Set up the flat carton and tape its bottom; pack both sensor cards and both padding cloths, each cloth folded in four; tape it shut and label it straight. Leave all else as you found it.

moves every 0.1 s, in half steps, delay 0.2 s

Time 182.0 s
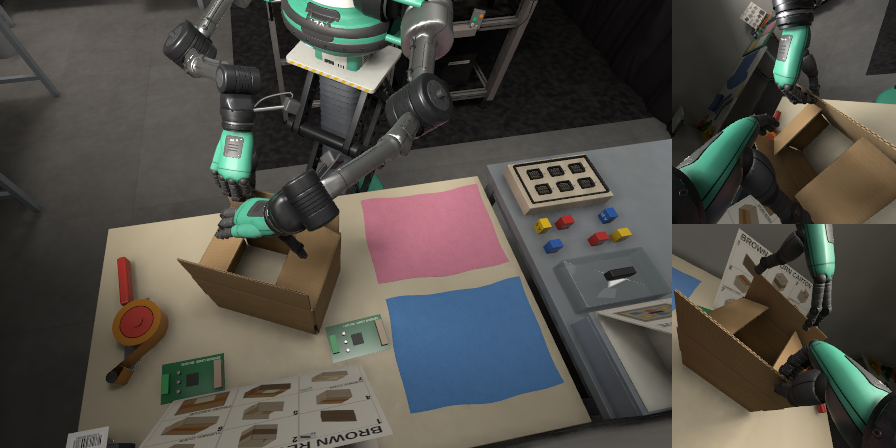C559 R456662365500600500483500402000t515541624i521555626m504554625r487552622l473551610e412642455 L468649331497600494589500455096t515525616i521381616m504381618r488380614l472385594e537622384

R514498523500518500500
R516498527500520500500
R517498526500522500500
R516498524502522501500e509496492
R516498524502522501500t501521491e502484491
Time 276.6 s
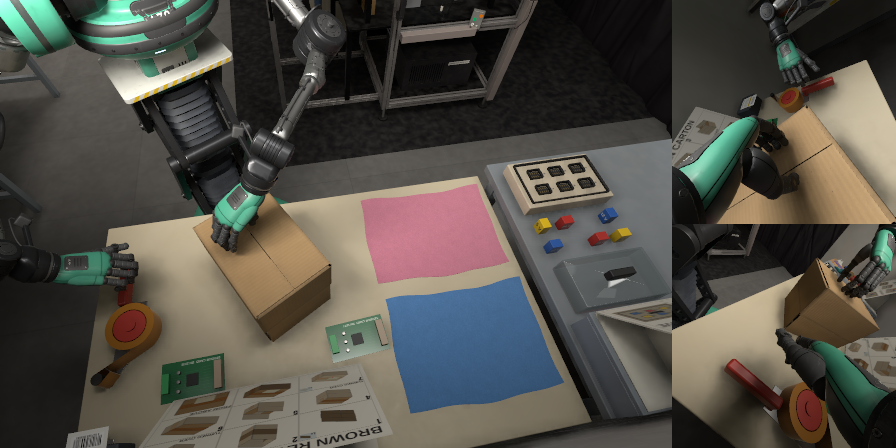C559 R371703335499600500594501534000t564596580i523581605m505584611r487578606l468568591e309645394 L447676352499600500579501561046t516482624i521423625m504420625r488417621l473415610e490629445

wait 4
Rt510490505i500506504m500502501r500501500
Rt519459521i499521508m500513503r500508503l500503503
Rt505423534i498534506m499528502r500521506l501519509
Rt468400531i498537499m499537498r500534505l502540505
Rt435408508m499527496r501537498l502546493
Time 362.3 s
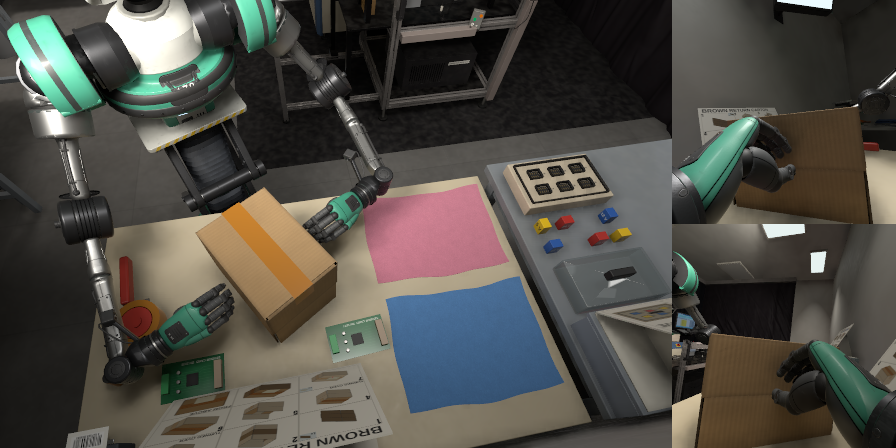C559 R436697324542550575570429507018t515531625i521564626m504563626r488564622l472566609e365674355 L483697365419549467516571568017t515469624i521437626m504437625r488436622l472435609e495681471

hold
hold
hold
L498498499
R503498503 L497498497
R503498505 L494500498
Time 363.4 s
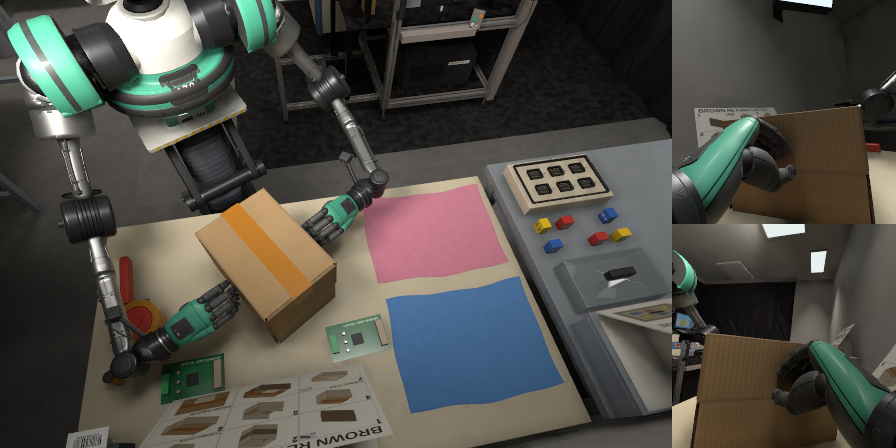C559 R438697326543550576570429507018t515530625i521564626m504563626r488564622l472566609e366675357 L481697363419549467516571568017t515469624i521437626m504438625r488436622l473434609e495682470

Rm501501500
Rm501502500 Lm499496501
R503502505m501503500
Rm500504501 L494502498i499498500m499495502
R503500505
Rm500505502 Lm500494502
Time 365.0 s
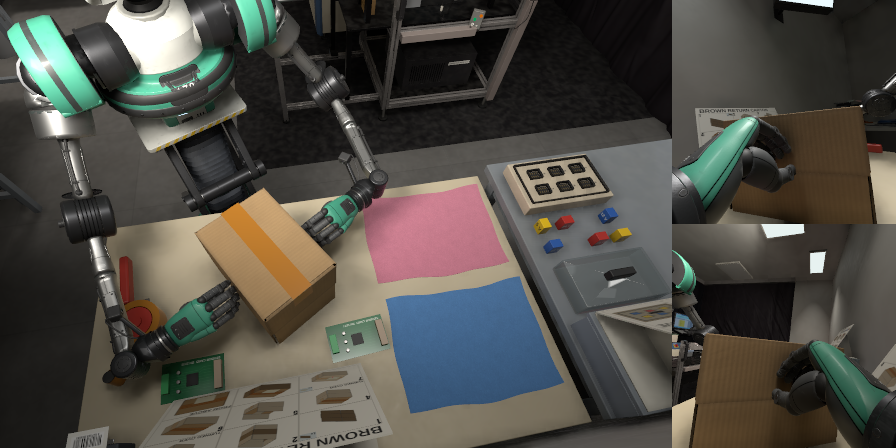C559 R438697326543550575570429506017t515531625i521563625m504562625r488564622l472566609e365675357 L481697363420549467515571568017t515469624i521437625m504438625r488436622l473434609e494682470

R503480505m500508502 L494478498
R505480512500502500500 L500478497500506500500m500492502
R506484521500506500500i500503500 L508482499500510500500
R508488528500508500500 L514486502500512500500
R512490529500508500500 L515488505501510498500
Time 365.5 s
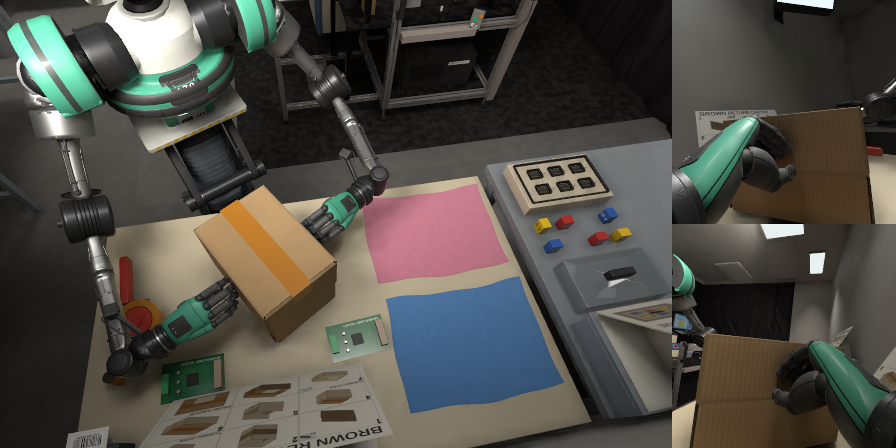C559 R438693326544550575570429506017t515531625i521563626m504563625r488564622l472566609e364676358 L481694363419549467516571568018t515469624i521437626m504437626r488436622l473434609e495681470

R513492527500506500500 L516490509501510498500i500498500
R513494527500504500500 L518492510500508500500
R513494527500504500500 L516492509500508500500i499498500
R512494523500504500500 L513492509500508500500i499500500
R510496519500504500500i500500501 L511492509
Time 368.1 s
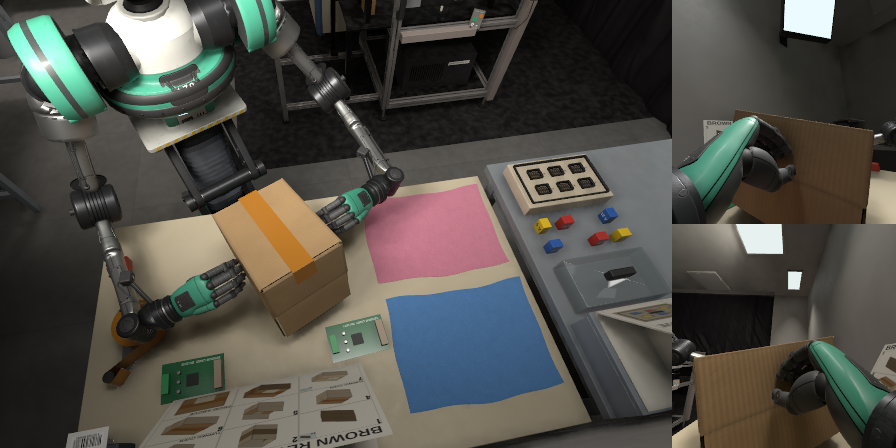C559 R443690336562537569561422487016t515530625i521560625m504562625r488564622l472566609e357689374 L489690367414537466510578562016t515469624i521440625m504438625r488436622l473434609e495682468

R508474507i500507502m500507503 L493474496i500494502m500492503
R506474505i500508502 L493472496i500493502
R506474505 L491472498i500492502m500491503
R506476508i501509502 L491476498
R506478508i501509501 L491478498i500492502
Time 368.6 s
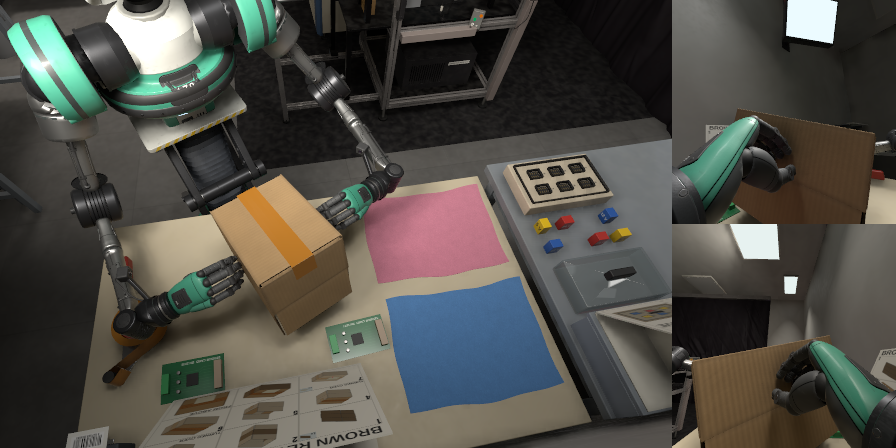C559 R443685336564535568559421485016t515531625i521560625m504563625r488564622l472566609e357689375 L489685367413535465508579561016t515469624i521440625m504438625r488436622l473434609e495682469

R506484508 L493484496i500491502m499492503
R506490508i501510502 L493488496m499492503
Li501491502
Li501491502
hold
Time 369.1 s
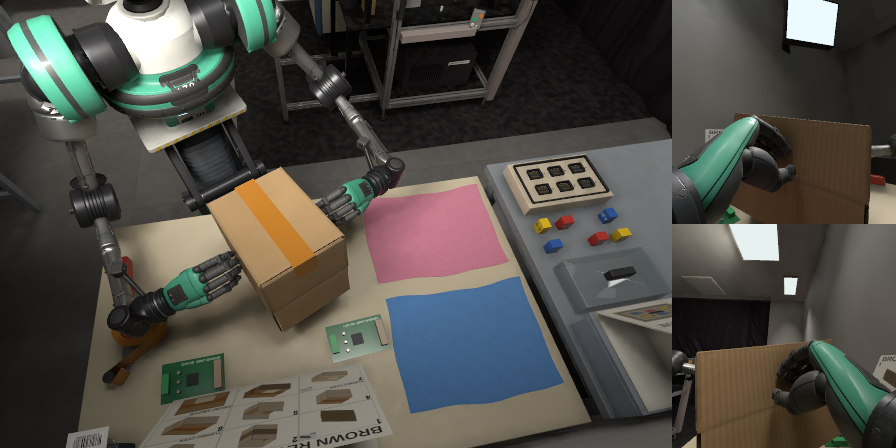C559 R443680336564535568559421484017t515531625i521563625m504563625r488564622l472566609e356689375 L489681367413535465508579561017t515469624i521438625m504436625r488436622l473434609e496681470

hold
Ri500509502 Li501490502
B500501499
B500502498
R508500507 B500503496
B500503495
B500504494
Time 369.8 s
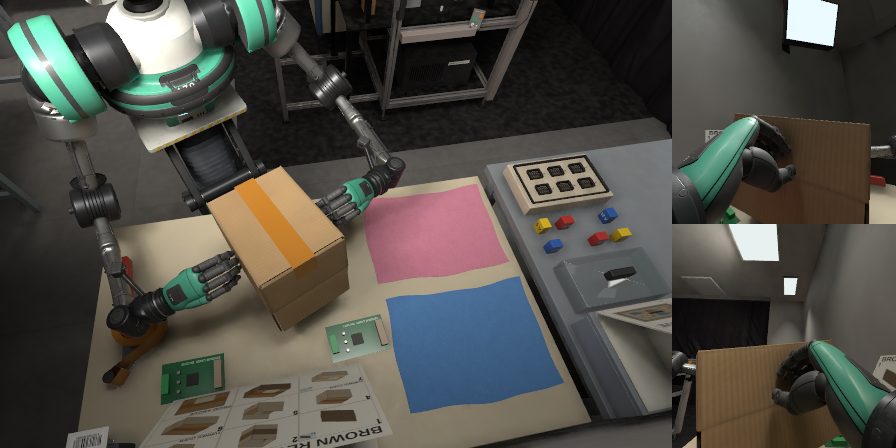C559 R443680336565535568559421484018t515531625i521563625m504564626r488564622l472566609e356689375 L489680367413535465508579561018t515469624i521437625m504436625r488436622l473434609e496681470

Li501490502 B500506494
Rm500505501 Lm500494503 B499507492
Li501490503 B499507491
B500507490
Rm500504502 Lm500495502 B500508490
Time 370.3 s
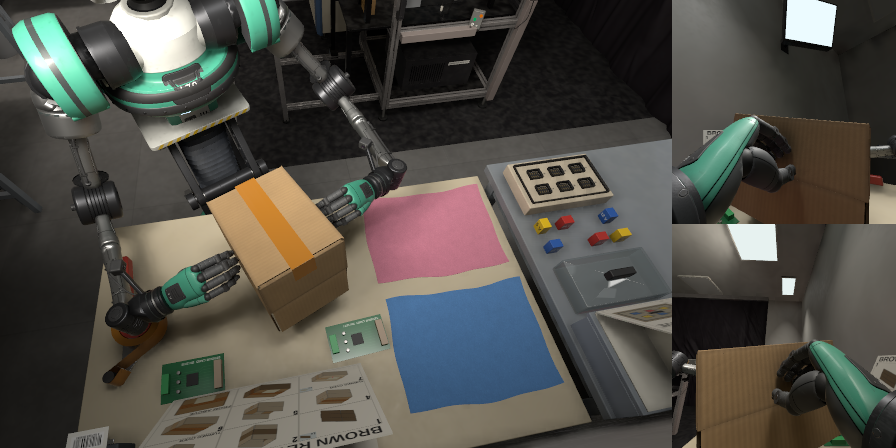C559 R442680336566535567559421483018t515531625i521563625m504564626r488564622l472566609e357689377 L489680367413535467509579561018t515469624i521437625m504436626r488436622l473434609e499681470

B500509489
Ri500510503 B499510488
Li501489501m499496501 B499511487
B499511487
Rm499503501 B500511487
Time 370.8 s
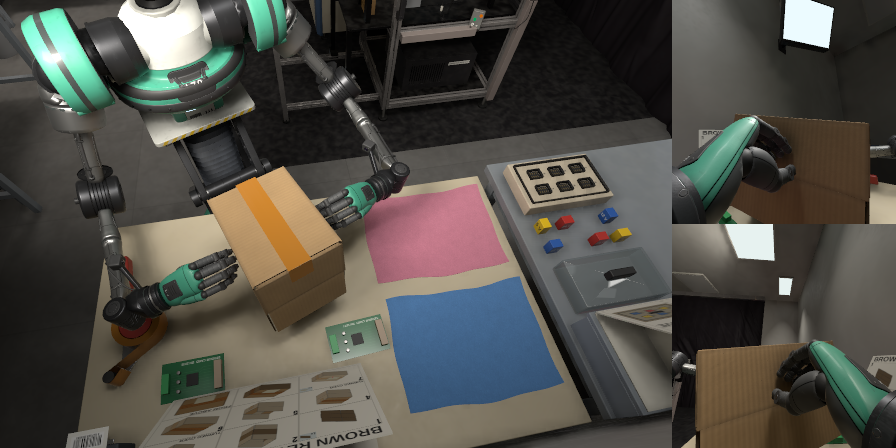C559 R441680337569535564558421481018t515531625i521563625m504564626r488564622l472566609e357689382 L490680366411535470511579560018t515469624i521437626m504435626r488436622l473434609e503681468

B500511486
Ri501511502 Lm500496501 B500511486
Li500489502 B500511486
B499511486
Ri501512501m500502500 B499511486
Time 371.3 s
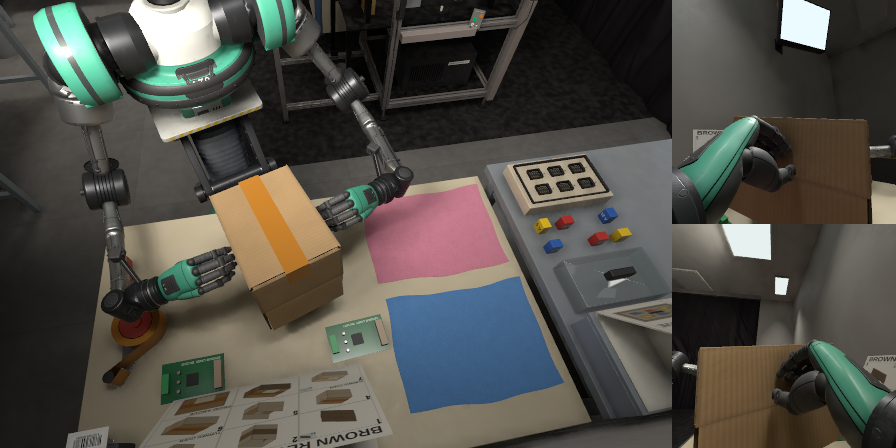C559 R441680339572535561557421478018t515531625i521562626m503564626r488564622l472566609e359689387 L490680365410535475514579560018t515469624i521437625m504436626r488436622l473434609e509681466

B499511486
Rm501502500 B500511486
Ri501512502 B500511487
Rm501501501 B500510488
Rm500501501 Lm500497501 B499509488
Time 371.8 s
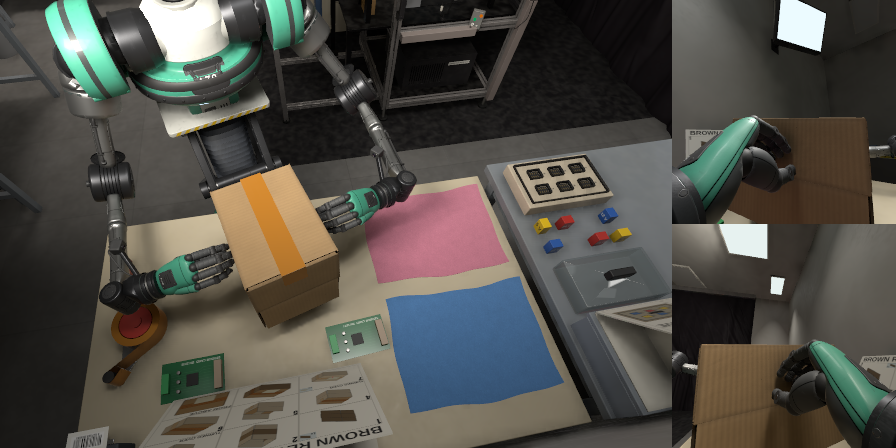C559 R440680340575535557556421475018t515531625i521563625m504564625r488564622l472566609e361689393 L490680364409535479517579559018t515469624i521437625m504436626r488436622l473434609e514681464

B499509489
B500509490
Ri500512503 Li501488503 B500508491
R509502505499498502500 B500506491
Lm500498501 B500506492
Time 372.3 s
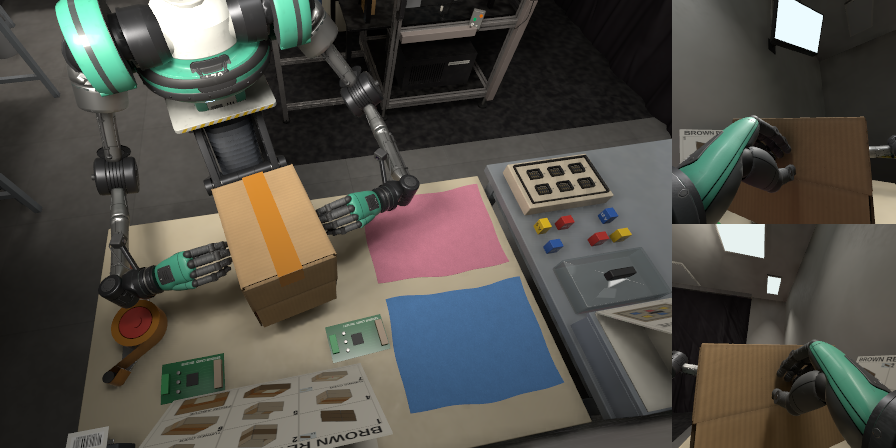C559 R439680342577535554555421473018t515531625i521563625m504564625r488564622l472566609e362689397 L491680363408535483520579558018t515469624i521437625m504436625r488436622l473434609e519681463

Rm500501501 B500505493
Ri501513502 L489500498 B499504495
B499503496
Rm500501500 Li501487502m500499500 B500503497
hold
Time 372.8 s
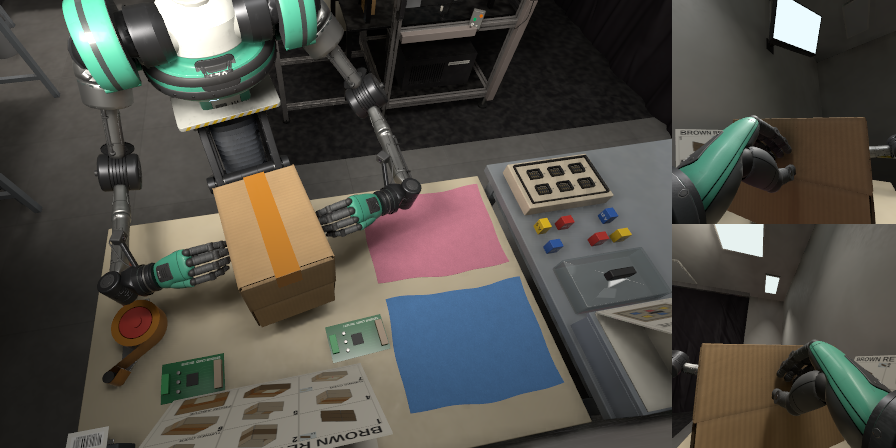C559 R439680342578535552554421472018t515531625i521563625m504564626r488564622l472566609e363689400 L491680363407535486521579557018t515469624i521438626m504436626r488436622l473434609e521681461

hold
Li501486502 B500501499
Rm500500501 B500502497
B500503496
R510500506 B500504496
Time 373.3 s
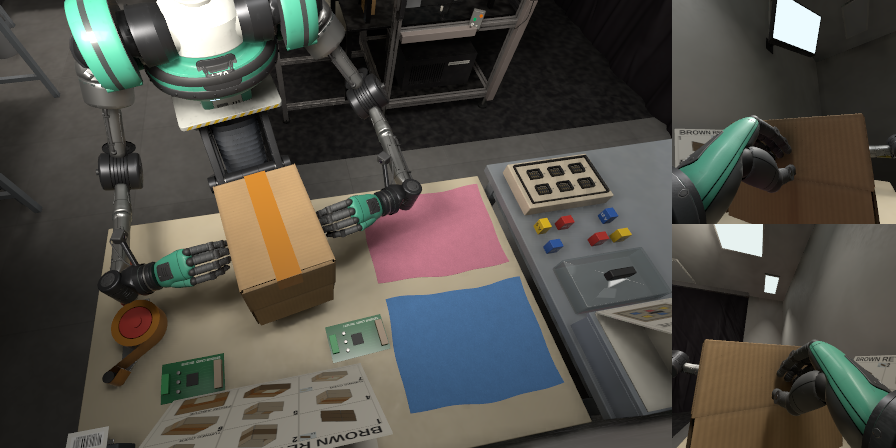C559 R439680343578535551554421471018t515531625i521563625m504564625r488564622l472566609e364689401 L491680362407535486522579557018t515469624i521438625m504436625r488436622l473434609e522681461

Ri500513503m499501500 Li501486502m500499500 B499505494
B499506492
B500507491
Rm500500499 Li500485503m500499501 B500508491
B500508490
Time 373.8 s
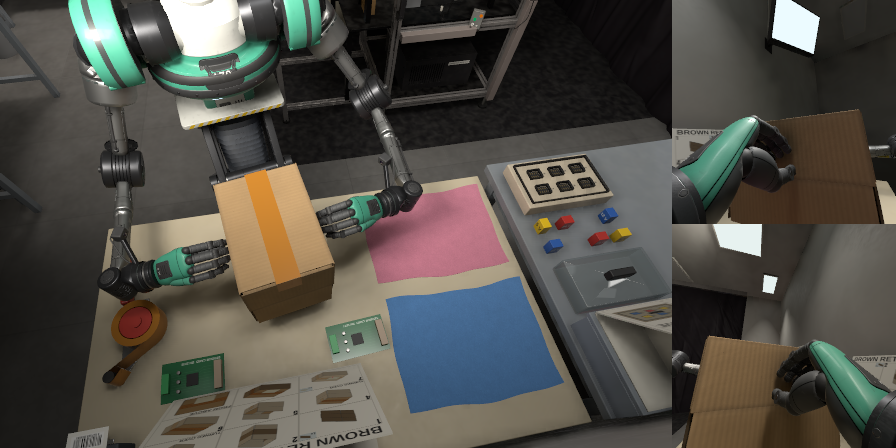C559 R438680343579535550554421470018t515531625i521563626m503564626r488564622l472566609e364689403 L491680362407535488523579557018t515469624i521438625m504436625r488436622l473434609e524681460

Ri501514502m501499500 B499509488
B500510487
B499510487
Li501485502m500501500 B500511487
Ri501515502 B499511487
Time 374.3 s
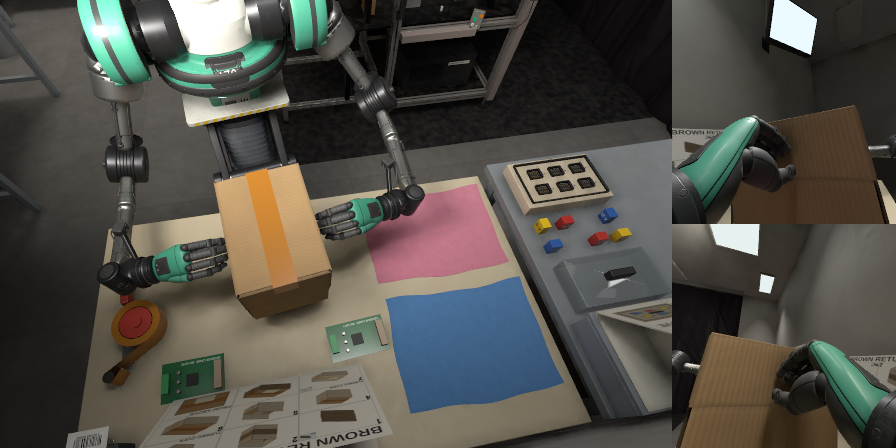C559 R438680345581535547552421468017t515531625i521562626m504564625r488564622l472566609e366689407 L491680361407535492525579556018t515469624i521437625m504436626r488436622l473434609e528681457

B500511486
Li501485503 B499511486
B500511486
B499511487
B500511487
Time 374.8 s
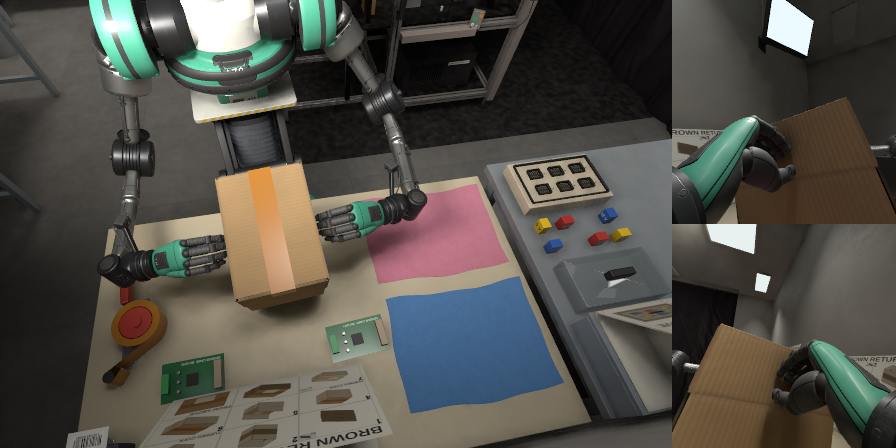C559 R437680346583535543551421466018t515531625i521563625m504563626r488564622l472566609e369689412 L492680360406535496528579554018t515469624i521437625m504437625r488436622l473434609e533681454

B500510487
Li501484503 B500509488
B499509489
B499509490
Li501484502 B500507491
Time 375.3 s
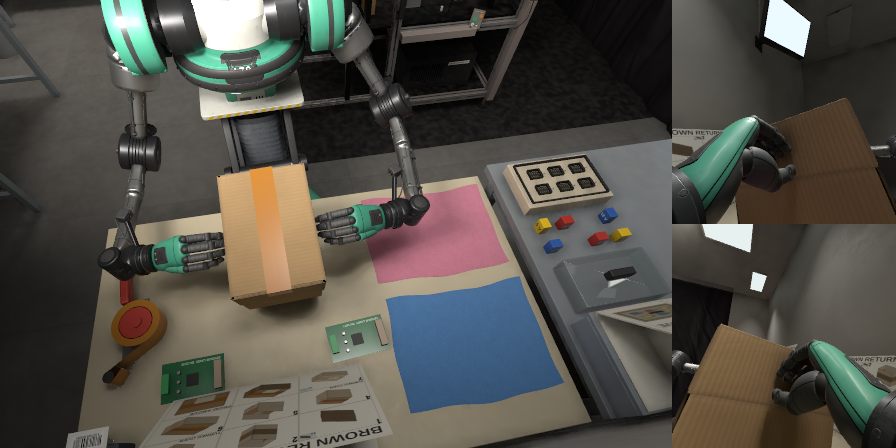C559 R437680348585535539549421463017t515531625i521563625m504563626r488564622l472566609e372689416 L492680359406535501530579553018t515469624i521437626m504437626r488436622l473434609e537681451

B500506492
Ri502515502 B500505493
B500505494
B500503496
B499502497
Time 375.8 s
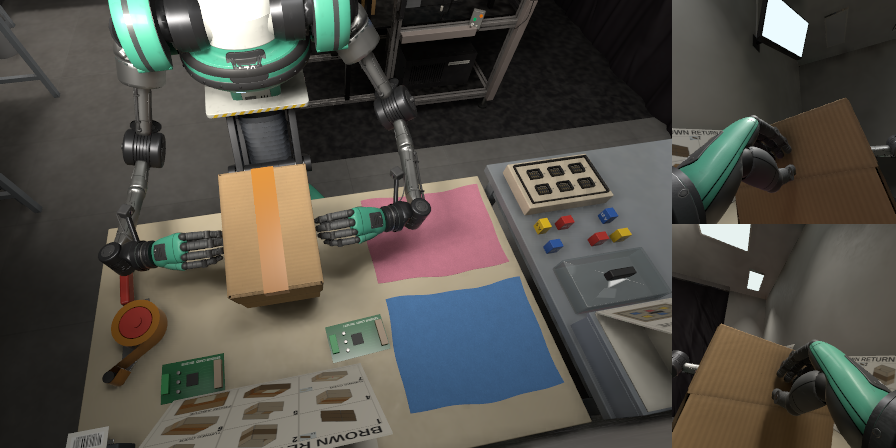C559 R437680349586535536548421462017t515531625i521563625m504563626r488564622l472566609e374689420 L492680358406535504532579552018t515469624i521437626m504437626r488436622l473434609e540681449

Ri501515503
Rm500501500
Li500483502
Ri500514503
hold
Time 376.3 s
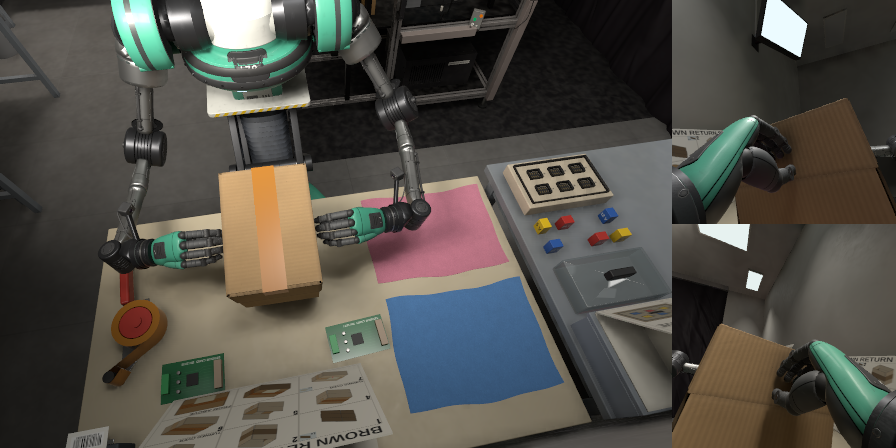C559 R436680349587535535547421461018t515531625i521564625m504563626r488564622l472566609e374689421 L492680358406535505532579552018t515469624i521437625m504437626r488436622l473434609e541681449

hold
Ri501514502 Li501482502
hold
hold
hold
